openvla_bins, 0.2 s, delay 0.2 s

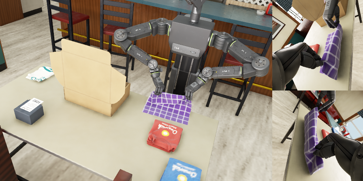R 153 21 1628, -14 87 48, 56 47 -68, 0, tips 12 35 105, 18 43 106, 3 41 105, -10 38 102, -24 40 92. L 335 46 1546, -14 87 48, 90 -10 43, 0, tips 14 -31 105, 17 -41 105, 2 -41 105, -10 -38 102, -23 -40 92. Base. Camera 1031, 9 -81 -58

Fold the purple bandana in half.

124 129 117 116 126 131 0 128 128 128 128 128 128 128 128 128 128 128 128 128 128 128 123 135 118 117 124 131 0 128 128 128 128 128 128 128 128 128 128 128 128 128 128 128 128 128 128
